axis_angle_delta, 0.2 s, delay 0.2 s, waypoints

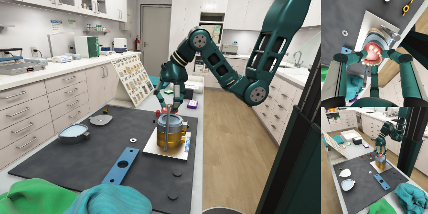R 389 109 1051, -2 3 -100, -100 1 2, 37, tips 0 -28 151, 23 13 152, -22 13 152. Base. Camera 253 690 1287, 27 -89 -38, -95 -31 5

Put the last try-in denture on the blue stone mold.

position: -0.9 0.1 -1.8; rotation: -0.54 -0.23 0.81 3.0; gripper: 2.2; thumb: 0.0 3.0 -1.6; index: -3.7 -2.2 -2.7; middle: 3.6 -2.2 -2.6
base: 0.0 0.0 0.0
